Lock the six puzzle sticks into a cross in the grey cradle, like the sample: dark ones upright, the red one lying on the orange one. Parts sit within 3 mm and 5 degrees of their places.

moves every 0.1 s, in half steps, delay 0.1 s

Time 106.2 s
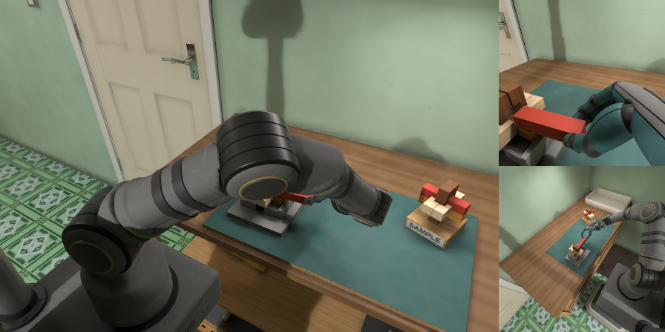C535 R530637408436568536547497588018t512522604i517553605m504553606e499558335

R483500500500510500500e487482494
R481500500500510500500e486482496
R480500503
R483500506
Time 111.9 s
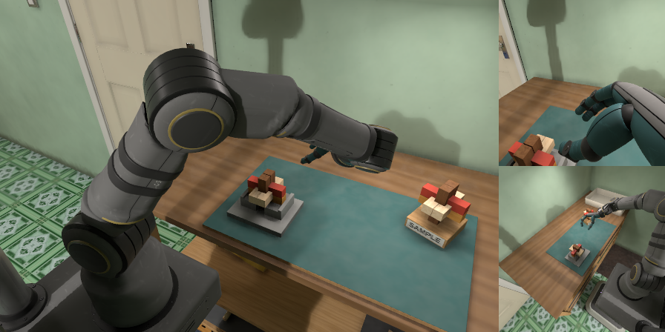C535 R529605406439569540553497585041t512513605i518565605m503566605e482540335

hold
hold
hold
hold
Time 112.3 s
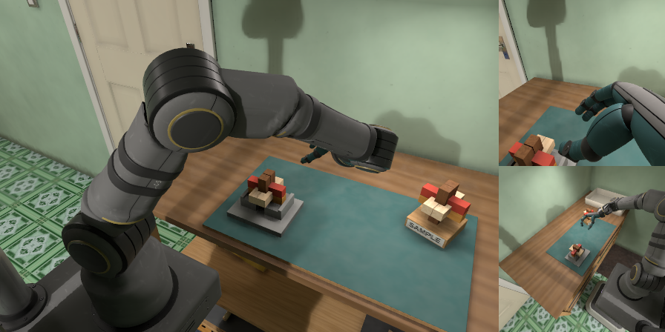C535 R529605406439568540553497585041t512513605i518565605m503566605e482540335

hold
hold
hold
hold
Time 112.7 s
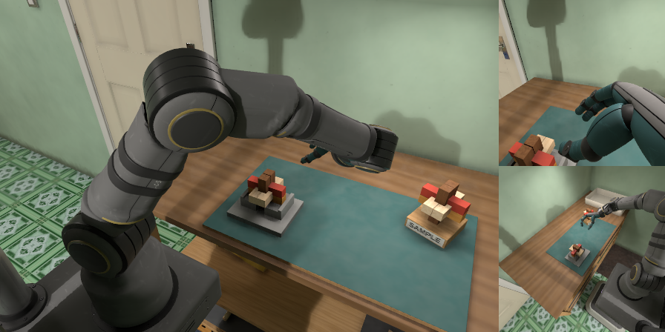C535 R529605406439568540553497585041t512513605i518565605m503566605e482540335

done
